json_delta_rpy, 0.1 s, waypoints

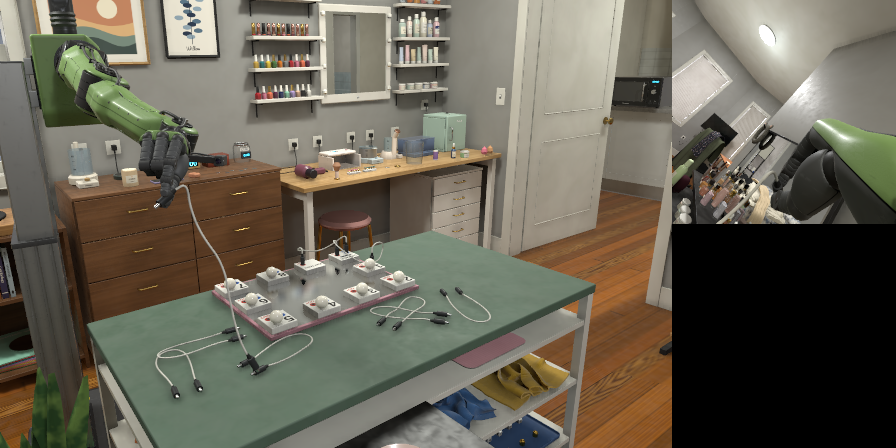R 99 -974 1240, -33 -72 -62, -13 -61 78, 1, tips 15 35 125, 17 58 126, 6 44 65, -10 42 58. Base. Camera -33 -1739 1415, 45 85 -29, 88 -47 -2

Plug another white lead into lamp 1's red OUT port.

{"arm": {"position": {"x": -18.3, "y": 16.6, "z": 2.0}, "rotation": {"roll": -0.7, "pitch": 1.4, "yaw": -8.8}, "grip": 0.00, "thumb": {"thumb_x": 0.9, "thumb_y": 6.5, "thumb_z": -2.3}, "index": {"index_x": 0.7, "index_y": -5.4, "index_z": -1.5}, "middle": {"middle_x": 0.0, "middle_y": 0.0, "middle_z": 0.2}, "ring": {"ring_x": -0.5, "ring_y": 0.6, "ring_z": -0.9}}}
